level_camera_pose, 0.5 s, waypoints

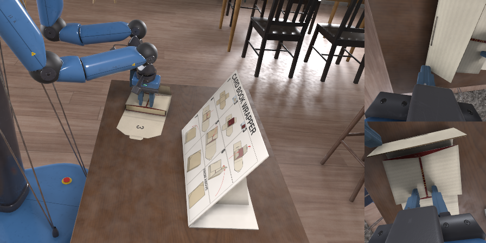R -61 705 1100, 3 98 20, 99 0 -13, 30. L -126 710 1236, -2 99 -15, -13 -15 -98, 0. Base. Camera 749, 6 58 81, 99 -11 0
R485676525503598520599500487030 L469678559498599485487485402000 B500500500

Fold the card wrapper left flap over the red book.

R485678525503598521599500487030 L468676553500600503487503401000
